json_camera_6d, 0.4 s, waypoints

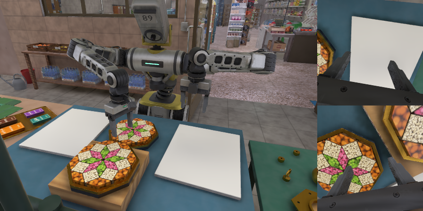R -143 92 769, 0 90 44, -60 35 -72, 74. L 144 7 801, -1 90 44, 90 20 -38, 80. Base. Camera 518, 0 -90 -44
{"right": {"position": [-0.143, 0.092, 0.769], "rotation": [0.800, 0.267, -0.538, -0.601, 0.348, -0.720], "gripper": 0.074}, "left": {"position": [0.144, 0.007, 0.801], "rotation": [0.429, -0.399, 0.811, 0.903, 0.198, -0.381], "gripper": 0.080}, "base": [0.000, 0.000, 0.000]}

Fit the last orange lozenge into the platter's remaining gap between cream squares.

{"right": {"position": [-0.201, 0.057, 0.783], "rotation": [0.618, 0.351, -0.703, -0.786, 0.275, -0.553], "gripper": 0.080}, "left": {"position": [0.143, 0.007, 0.801], "rotation": [0.425, -0.396, 0.814, 0.905, 0.192, -0.379], "gripper": 0.080}, "base": [0.000, 0.000, 0.000]}
